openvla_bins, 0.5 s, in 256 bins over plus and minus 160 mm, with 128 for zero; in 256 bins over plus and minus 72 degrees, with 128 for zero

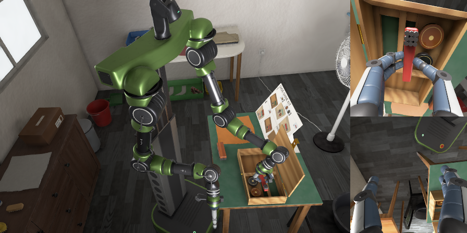R 192 471 1241, 11 73 68, 4 -68 73, 126, tips 0 -75 146, 12 74 147, -12 74 147. L 497 359 1413, 18 69 70, -98 17 9, 16, tips 0 17 144, 12 -17 147, -12 -17 147. Base. Camera 2151, -11 -73 -67

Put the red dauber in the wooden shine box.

128 128 128 128 128 128 255 128 128 128 128 128 128 128 128 128 128 128 128 128 128 128 3 128 128 128 128 128 128 128 128 128 128 128 128
